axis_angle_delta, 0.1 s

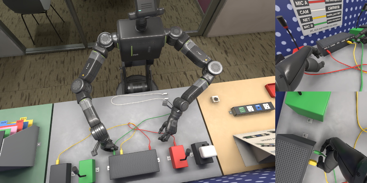R 664 -243 855, 39 67 -64, -6 -67 -74, 7, tips 16 31 106, 20 61 108, 6 45 63, -10 43 56, -22 41 51. L 603 46 891, 15 -53 -84, -95 15 -27, 23, tips 17 -47 122, 21 -85 126, 3 -85 125, -9 -33 67, -19 -34 60. Base. Camera 768 -137 1851, -44 8 -90, 14 99 2

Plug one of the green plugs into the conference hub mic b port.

right position: -0.4 0.0 -0.1; rotation: 0.06 1.00 -0.06 0.1; gripper: 0.8; thumb: 0.1 0.0 0.0; index: -0.2 0.3 -0.1; middle: 0.0 0.0 0.7; ring: 0.0 -0.2 0.7; little: 0.1 -0.2 0.5
left position: 0.0 0.0 0.0; gripper: 2.3; thumb: 0.0 0.0 0.0; index: 0.0 0.0 0.1; middle: 0.0 -0.1 0.0; ring: 0.0 0.1 0.0; little: 0.0 0.0 0.0
base: 0.0 0.0 0.0
